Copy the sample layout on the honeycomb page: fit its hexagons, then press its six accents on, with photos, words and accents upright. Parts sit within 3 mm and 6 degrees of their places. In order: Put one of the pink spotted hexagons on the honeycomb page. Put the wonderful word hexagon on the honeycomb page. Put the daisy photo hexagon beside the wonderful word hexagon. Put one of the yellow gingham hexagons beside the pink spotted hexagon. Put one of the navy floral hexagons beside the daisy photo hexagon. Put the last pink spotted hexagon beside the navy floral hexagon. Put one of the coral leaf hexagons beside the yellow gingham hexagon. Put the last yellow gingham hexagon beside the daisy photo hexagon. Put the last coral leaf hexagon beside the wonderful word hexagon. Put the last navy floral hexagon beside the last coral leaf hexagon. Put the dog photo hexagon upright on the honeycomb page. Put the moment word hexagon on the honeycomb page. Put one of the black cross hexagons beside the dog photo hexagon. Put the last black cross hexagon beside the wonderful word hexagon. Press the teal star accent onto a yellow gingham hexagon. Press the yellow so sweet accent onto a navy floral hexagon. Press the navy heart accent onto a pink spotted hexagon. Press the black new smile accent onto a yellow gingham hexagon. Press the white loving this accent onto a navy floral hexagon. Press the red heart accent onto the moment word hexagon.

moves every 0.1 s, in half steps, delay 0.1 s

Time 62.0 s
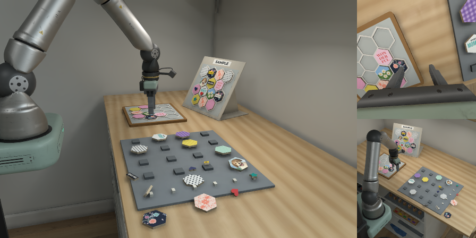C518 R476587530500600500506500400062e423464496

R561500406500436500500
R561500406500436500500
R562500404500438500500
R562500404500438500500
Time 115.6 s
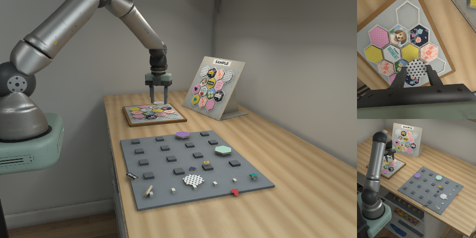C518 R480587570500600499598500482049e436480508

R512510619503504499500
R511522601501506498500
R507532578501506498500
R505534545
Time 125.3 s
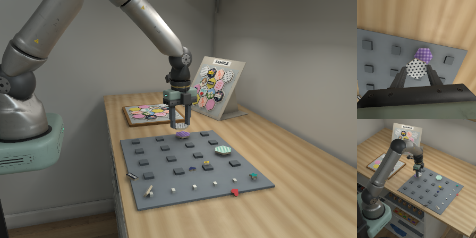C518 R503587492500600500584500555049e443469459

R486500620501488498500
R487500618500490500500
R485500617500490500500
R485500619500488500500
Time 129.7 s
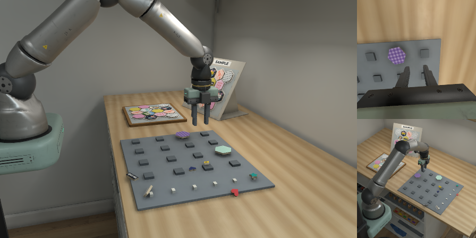C518 R523587490500600501596500528033e453479461

R548502386498526499500
R547500388500526500500
R550500386500528500500
R549500388500528500500
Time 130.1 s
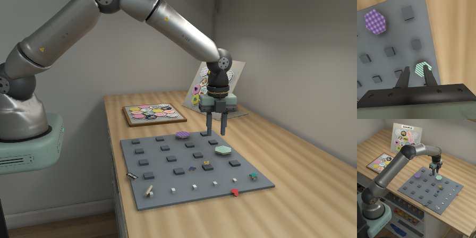C518 R535587462500600500600500505033e457485449

R547502388500526500500
R547502388500526500500
R546504391498526499500
R540512406499526497500
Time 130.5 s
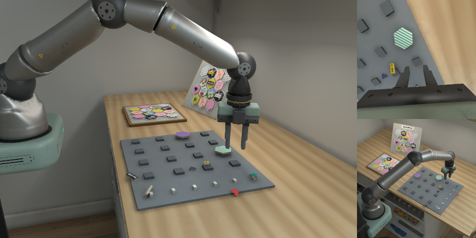C518 R545587440499600500599501487033e461493441

R533518423501526498500
R522522451500520500500
R511524478498512499500
R503514493
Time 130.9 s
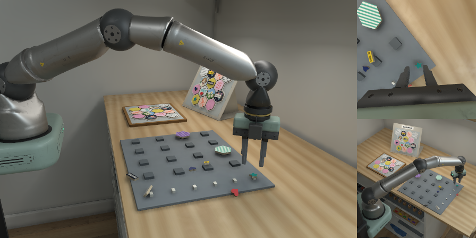C518 R552591423500600501595500469033e466506436

R501504498500502500500
hold
hold
R500510500
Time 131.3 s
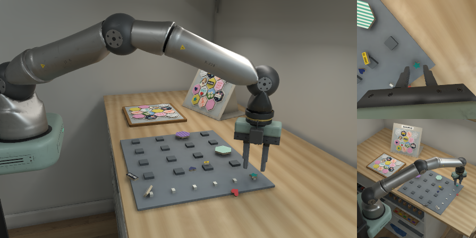C518 R552593422500600500594500466033e467507435

R500522500
R500524500
R499518502
R500512500
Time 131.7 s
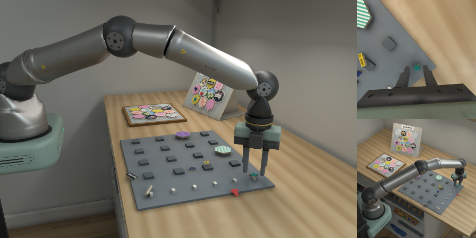C518 R552596422500600500594500466033e467509435

R500508500
hold
hold
R500500500500500500490
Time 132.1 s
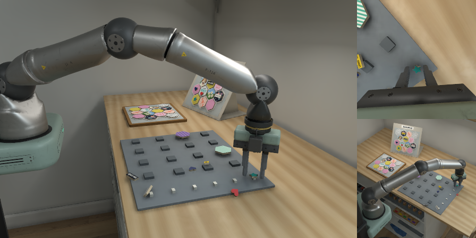C518 R552598422500600500594500466033e468510435

hold
hold
hold
R500500500500500500489
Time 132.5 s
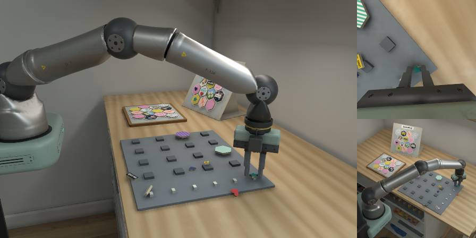C518 R552598422500600500594500466023e468510435

hold
hold
hold
R499482502
R494462509
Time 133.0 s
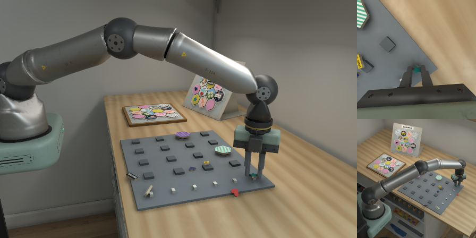C518 R552597422500600500594500466021e467509435

R477452536
R458454567
R443468589
R434486599
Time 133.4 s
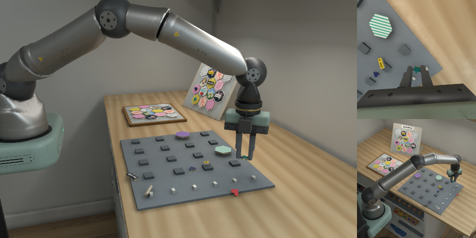C518 R546588433500600500594500466021e463497439

R433496602
R432498604
R432500604
R433500602500498500500
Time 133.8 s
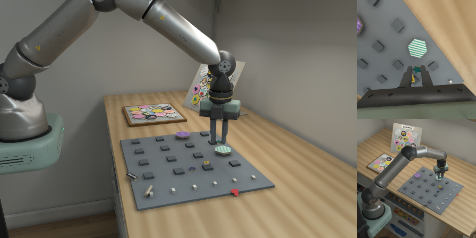C518 R530587456500600500594500466021e454482449

R433500602
R432498604
R434500605
R433500602
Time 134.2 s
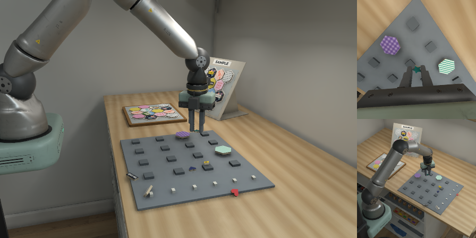C518 R515587479501600500594499467021e447473460

R433500602
R432500604
R432500604
R433500602
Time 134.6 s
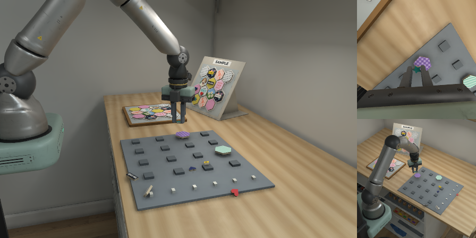C518 R500587502501600500594499467021e440468471

R433500602
R435500603
R433500602
R433500602
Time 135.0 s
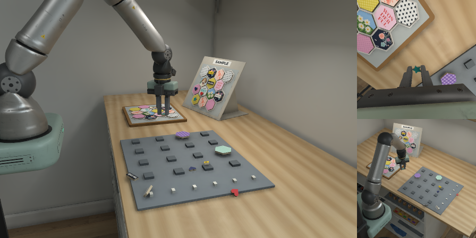C518 R485587525501600500594499467021e434466482

R432500604
R432500604502498501500
R433500602
R435500603
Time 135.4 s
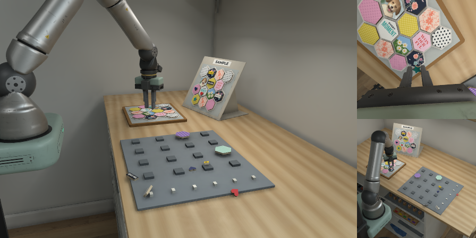C518 R469587548500600500595500468021e429467494

R432504604
R436508599
R444518585
R455526568
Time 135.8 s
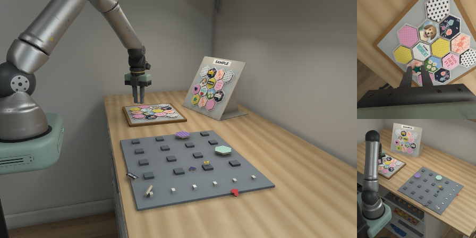C518 R455588571500600500595500468021e424471506

R474530539
R489528517
R499518504
hold
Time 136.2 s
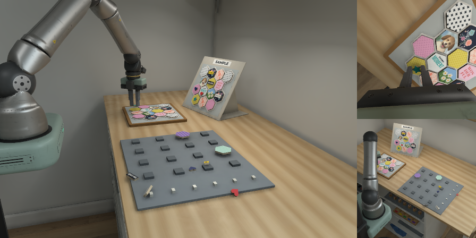C518 R450595578500600500595500468021e423476514

hold
hold
R500506500
R500510500
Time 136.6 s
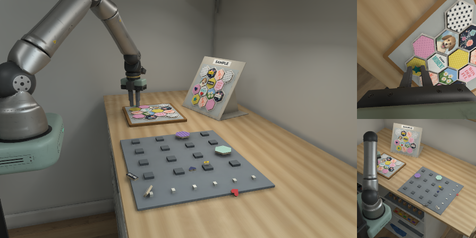C518 R450595578500600501595500468021e424477515

R499512502
R499510502
R500506500
R501504498
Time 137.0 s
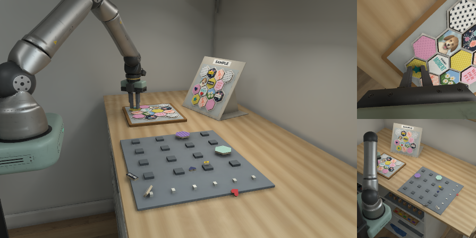C518 R449597578500600500595500468021e424478516

hold
hold
hold
R500500500498500499510
R500500500498500499507
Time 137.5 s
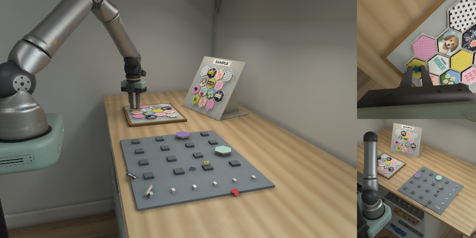C518 R450598578500600500595500468021e424478516

hold
R500500500
R500496500
R500490500
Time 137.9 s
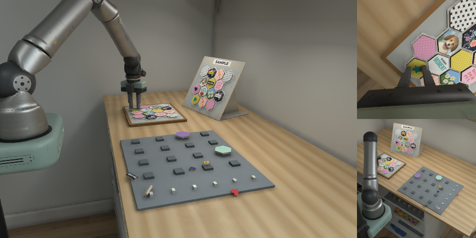C518 R449598578500600500595499468028e424478516

R500488500
R502494501
R502498501
hold
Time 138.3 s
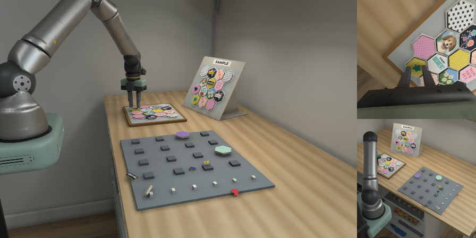C518 R450596578501600500595499468028e424477515

R500500500500500500479
hold
hold
hold
hold
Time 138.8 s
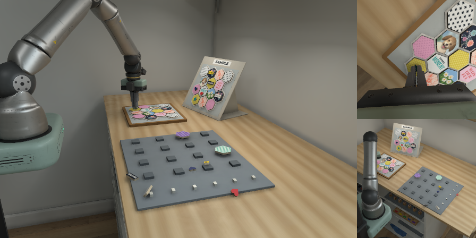C518 R450596578500600500595499468003e424477515

R500504500
R500506500
R500508500
R500506500
R500504500
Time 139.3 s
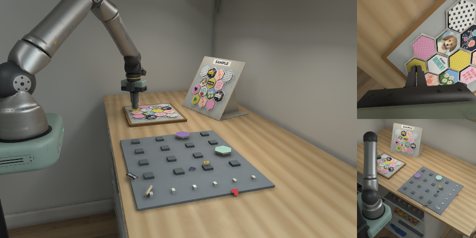C518 R450597578500600500595499468003e424478516

R500506500
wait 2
R501500498
R501492498
R501476496
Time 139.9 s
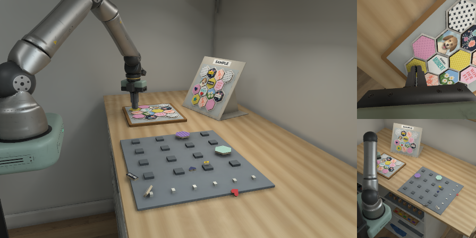C518 R450597578500600500595499468003e424478516

R505462487
R524460456498498499500
R543466420496496500523
R554478399494496500500
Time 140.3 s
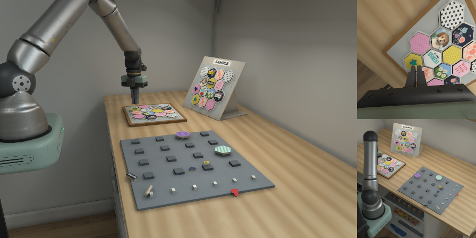C518 R454589571501600499595499469003e424471507

R557490391492496499500
R560498388492494499500
R561500386490494498500
R561500386490494498500
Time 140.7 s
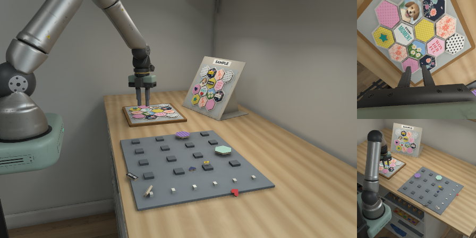C518 R465587550502600494596497472026e426467498

R560500388493494497500
R561500386493496497500
R558500388490496498500
R560498388490494498500
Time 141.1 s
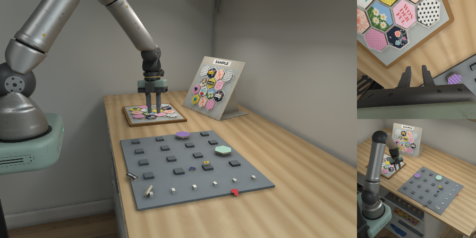C518 R479587524504599488597494476026e429464488

R561498386490494498500
R561500386490496498500
R560500388492496499500
R560500388492494499500
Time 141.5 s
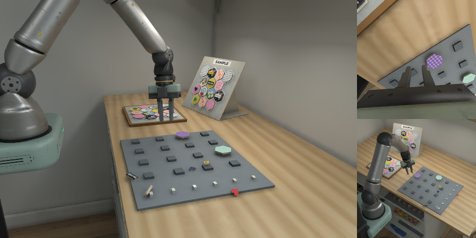C518 R492587499505598481598491481026e433464480

R561500386490494498500
R560500388490496498500
R560500388492496499500
R558502388492496499500
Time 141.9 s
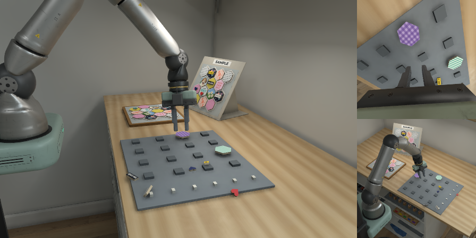C518 R506587474507597475598489486026e439467471

R557506391490494498500
R551512404490494498500
R541520424492496499500
R525528454494496498500
